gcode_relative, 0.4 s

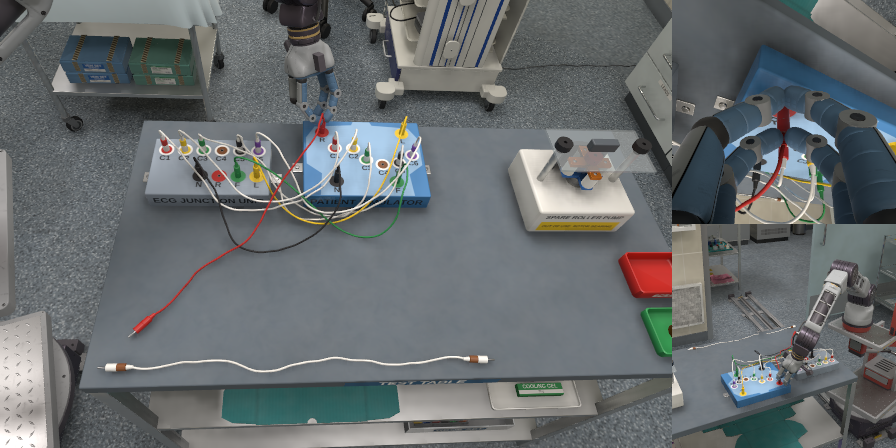R 976 100 73, 8 -36 -93, 98 21 0, 0, tips 18 -5 147, 18 6 148, -18 8 147, -18 -9 146. Base. Camera 705 -570 767, 25 49 -84, 93 -35 8

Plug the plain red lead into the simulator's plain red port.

G91 G1 X0.4 Y-0.3 Z-8.3
